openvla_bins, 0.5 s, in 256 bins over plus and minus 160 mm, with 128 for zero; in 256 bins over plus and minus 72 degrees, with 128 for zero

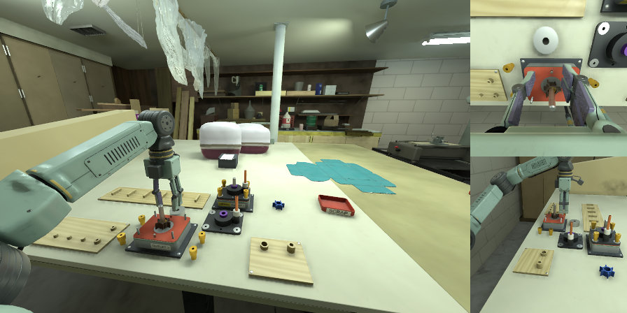R -213 144 498, 0 96 29, 99 4 -14, 49. Base. Camera 371, 0 -96 -28

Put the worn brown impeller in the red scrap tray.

127 111 71 128 128 128 103 128 128 128
